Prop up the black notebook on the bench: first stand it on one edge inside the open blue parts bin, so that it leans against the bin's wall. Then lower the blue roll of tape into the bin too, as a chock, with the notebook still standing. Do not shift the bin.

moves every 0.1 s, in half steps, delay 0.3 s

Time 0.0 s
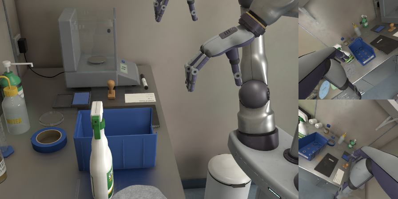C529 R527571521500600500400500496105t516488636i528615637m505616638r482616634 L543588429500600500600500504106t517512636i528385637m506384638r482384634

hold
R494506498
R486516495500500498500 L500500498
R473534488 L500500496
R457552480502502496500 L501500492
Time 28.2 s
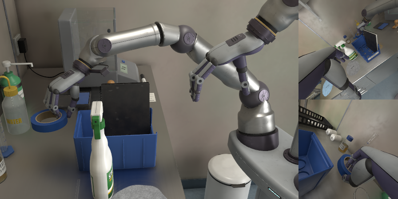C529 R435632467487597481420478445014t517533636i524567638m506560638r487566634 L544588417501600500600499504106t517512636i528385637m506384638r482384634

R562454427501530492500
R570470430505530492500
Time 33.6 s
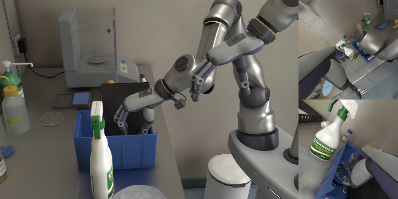C529 R493632444483599501401483498029t517528637i525574638m506575638r486575634 L544588417501600500600499504106t517512636i528385637m505384638r482384634

R556414525501482492500
R556412527501482492500
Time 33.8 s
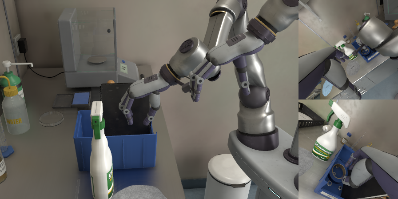C529 R500620447486599500401486491029t517528637i525574638m505575638r486575634 L544588417501600500600499504106t517512636i528385637m505384638r482384634

R556416527501482492500
R558416527501482492500
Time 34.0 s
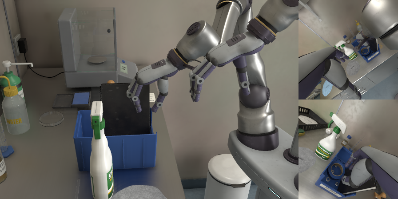C529 R504613449487599500402487486029t517528637i525574638m505575638r486575634 L544588417501600500600499504106t517512636i528385637m505384638r482384634

R550426524500482494500
R541438519500486494500
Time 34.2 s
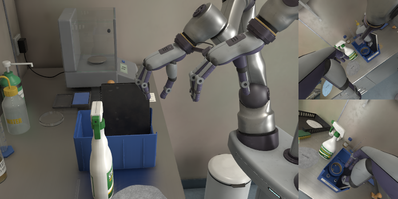C529 R512601452491600499403491477029t517528637i525574638m506575638r486575634 L544588417501600500600499504106t517512636i528385637m506384638r482384634

R529454516500490496500
R517474509500494496500
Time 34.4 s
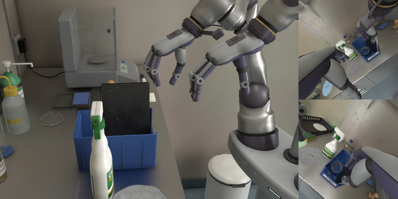C529 R518593455493600498405493471029t517528637i525574638m506575638r486575634 L544588417501600500600499504106t517512636i528385637m505384638r482384634

R510488505
hold
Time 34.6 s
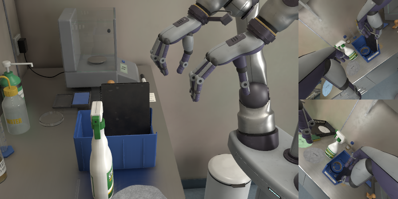C529 R521588457494600498406494468029t517528637i525574638m506575638r486575634 L544588417501600500600499504106t517512636i528385637m505384638r482384634

hold
hold
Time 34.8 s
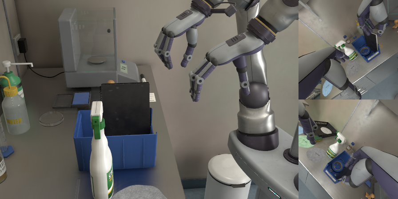C529 R523586457495600498406495466029t517528637i525574638m505575638r486575634 L544588417500600500600500504106t517512636i528385637m506384638r482384634

hold
hold
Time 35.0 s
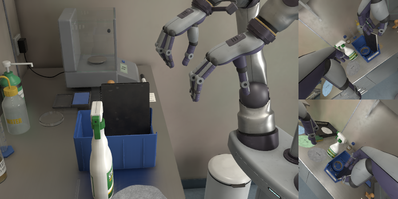C529 R523586458496600498406495466029t517528637i525574638m505575638r486575634 L544588417500600500600500504106t517512636i528385637m506384638r482384634

hold
hold
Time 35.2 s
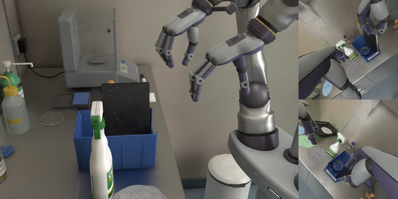C529 R523586458496600498406495466029t517528637i525574638m505575638r486575634 L544588417500600500600500504106t517512636i528385637m506384638r482384634

hold
hold
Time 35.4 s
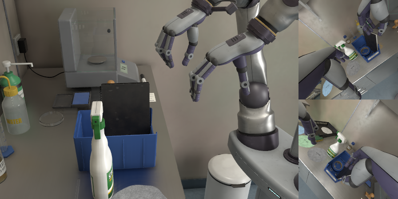C529 R523586458496600498406495466029t517528637i525574638m505575638r486575634 L544588417500600500600500504106t517512636i528385637m505384638r482384634

hold
hold
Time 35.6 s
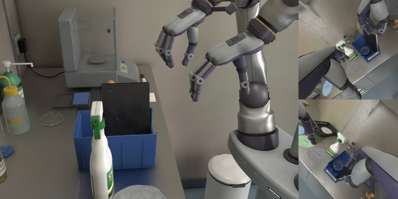C529 R523586458496600498406495466029t517528637i525574638m506575638r486575634 L544588417500600500600500504106t517512636i528385637m505384638r482384634

done
